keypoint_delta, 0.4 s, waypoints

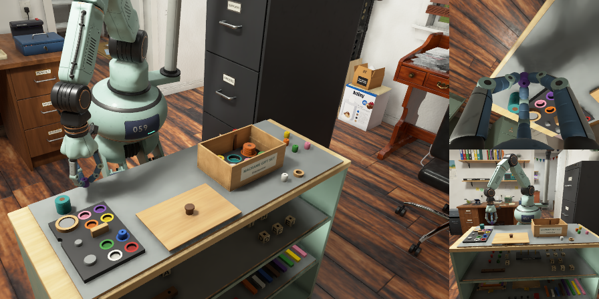R -362 646 864, 0 100 -1, 78 0 -63, 17, tips 0 -16 146, 14 8 146, -15 8 146. Base. Camera 1506, 3 52 85, 100 -6 0

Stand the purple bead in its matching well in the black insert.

R546484439512501492491501509t500509496i489493494m511494494 B500500500
